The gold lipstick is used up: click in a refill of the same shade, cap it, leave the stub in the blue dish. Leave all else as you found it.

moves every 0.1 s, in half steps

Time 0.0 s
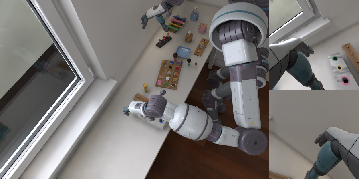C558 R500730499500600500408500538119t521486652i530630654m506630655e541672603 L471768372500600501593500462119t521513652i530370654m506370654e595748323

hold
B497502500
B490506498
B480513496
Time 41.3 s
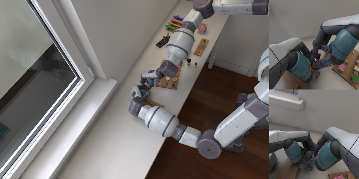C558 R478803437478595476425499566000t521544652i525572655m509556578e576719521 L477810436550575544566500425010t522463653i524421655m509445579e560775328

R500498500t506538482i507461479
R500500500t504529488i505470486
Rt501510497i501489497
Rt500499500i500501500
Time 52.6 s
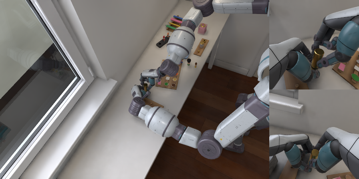C558 R478799437476594477425497566009t522538652i523578654m509556579e575716521 L477810436550575544566500425010t523463653i524421655m509445579e560775328

hold
R500498500
R500500500t505538484i507463483 Lt501488497i501514496
Rt501513496i502487496 Lt500496499i500505499
Rt500499500i500501500 Lt500501500i501500500
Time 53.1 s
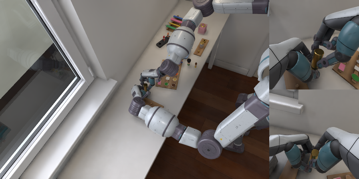C558 R478799437476594477425497566009t522537652i524579654m509556579e575716521 L477810436550575544566500425011t522464653i523421655m509445579e560775328

Li500499500
Ri500501500 Lt500501500i500499500
Rt500500499
Rt501498500i500502500 Lt500503500i500498500
Rt500492500i499507500m500499504 Lt499508500i499493499m500501504
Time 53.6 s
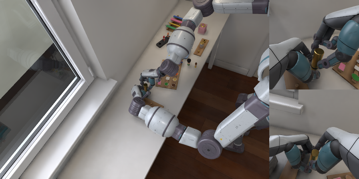C558 R478799437476594477425497566014t521535652i523582654m509556579e575716521 L477810436550575544566500425013t523465653i524419655m509445579e560775328

Rt500491500i498508500m500498508 Lt498510500i498491499m500501508
Rt500495500i499505500m500498509 Lt498509500i498491499m500502509
Ri500501500m500500508 Lt497507500m500500508
Rt500501501m499500506 Lm500500506
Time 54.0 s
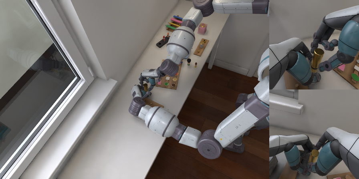C558 R478799437476594477425497566023t521527652i522589654m509554588e576716521 L478810436550575544566500425025t522474653i522410654m509447589e560775328

Rm500500503 Lt499500500i500501500m500499504
Ri500499500m500500502 Lt499493499i500504500
Lt500486498i501510499m500500497
Lt500482497i502514498
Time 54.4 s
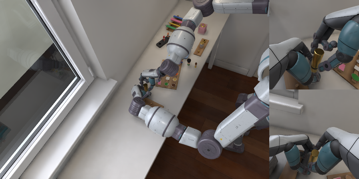C558 R478799437476594477425497566022t521528653i522588654m509554592e575716521 L478810436550575544566500425023t522471653i522411654m509446592e560775328

Lt501486497i502513497m500500496
Lt500492499i501507499m500500496
Rm500500501 Lt499500501i500500501m500500496
Lt498505501i499494501m500500496
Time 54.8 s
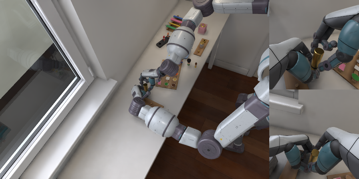C558 R478799437476594477425497566022t521528653i522588654m509554592e575716521 L477810436550575544566500425010t523462652i523418654m509446586e560775328

Lm500499498
Lt499502500i500499500m500500502
Lt499506500i500499500m500500504
Lt499505501m500500504
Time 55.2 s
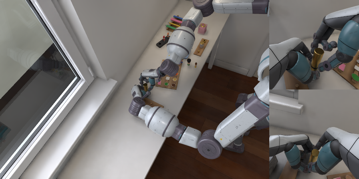C558 R478799437476594477425497566022t521528653i522588654m509554593e576716521 L477810436550575544566500425015t522465652i523414654m509446585e560775328

Lm500500503
Lm500500502
Lt499504500i500499500m500500503
hold
R500500500t500498500i500502500 L500500500t498506500i499498500m500500503
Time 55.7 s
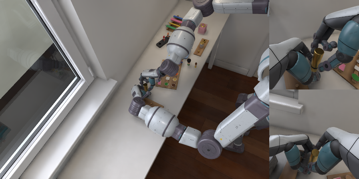C558 R478799437476594477425497566022t521528653i522588654m509554593e576716521 L477810436550575544566500425021t522470653i523413654m509446591e560775328

R502492502t500497500i500503500 L495492495t498509500i499495500
R505480505 L490480490t498513500i499492500
R511460508 L481460484t499511500i499491500
R514442513t500498500i499501500e506464523 L474442479t501505500
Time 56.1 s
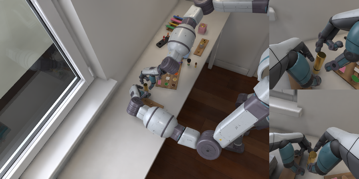C558 R480793438476594477425497566027t521525653i522591654m509554593e576714523 L474804434550575544566500425038t520483653i521403654m509446593e558773327

R514424513t500495500i499505500e503450525 L468422474
R512414512t500492500i499508500e503446525 L469414472
R510420510t500490500i499510500e504454521 L470418474
R507430507t500491500i500509500e503460515 L475428479
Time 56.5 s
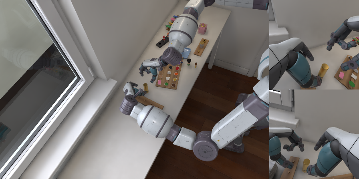C558 R482775441475594477425497566040t521516653i521600654m509554593e577703529 L468787428550575544566500425039t522483653i521402654m509446593e552766324

R505452505i500505500 L482448486
R504474503 L491470492
R502488500 L496488497
hold
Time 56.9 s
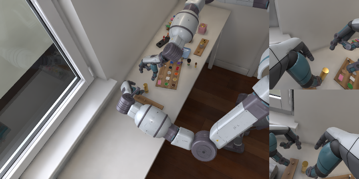C558 R483770441476594477425497566046t521512653i521603654m509554593e578699531 L466781427550575543566500425039t522483653i521402654m509446593e549763323

hold
hold
hold
hold
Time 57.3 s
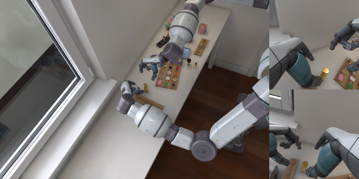C558 R483770441476594477425497566046t521512653i521603654m509554593e578699531 L466781427550575543566500425039t522483653i521402654m509446593e549763323

hold
hold
hold
hold
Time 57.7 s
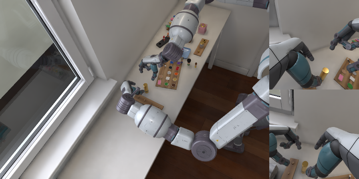C558 R483770441476594477425497566046t521512653i521603654m509554593e578699531 L466781427550575543566500425039t522483653i521402654m509446593e549763323

done
